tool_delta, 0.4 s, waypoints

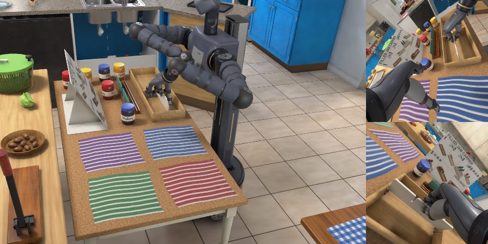R -60 941 1823, -13 99 -2, -89 -12 -44, 0, tips 16 38 124, 22 52 126, 2 51 125, -13 50 122, -27 49 109. L -54 822 1545, 0 100 0, 70 0 -71, 96, tips 15 12 123, 21 -106 124, 4 -106 125, -13 -107 122, -28 -104 102. Base. Camera 1035, 3 52 85, 100 -5 0

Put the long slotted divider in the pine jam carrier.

R500499510500500500500t500529487i496479489m503491495r500498499l499501500 L500500500t500500500 B500500500
